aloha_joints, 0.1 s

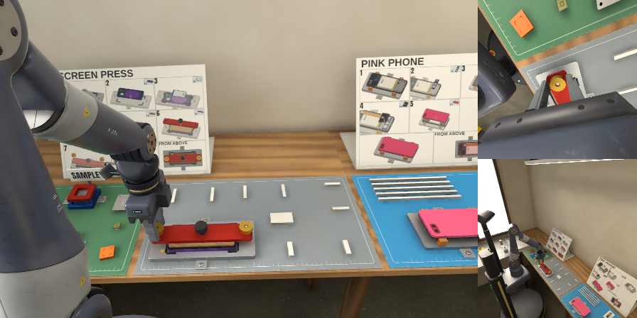R joints 21 16 119 -1 45 -96, 324 -105 52, -1 0 -100, 97 -26 -1, 36. Torso joints 422. Base. Camera -196 -207 596, 79 -13 -60, -20 -98 -4
[0.373, 0.273, 2.083, -0.009, 0.791, -1.673, 0.33, 0.422, 0.000, 0.000, 0.000]

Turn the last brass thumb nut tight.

[0.376, 0.273, 2.085, -0.006, 0.788, -2.159, 0.33, 0.422, 0.000, 0.000, 0.000]
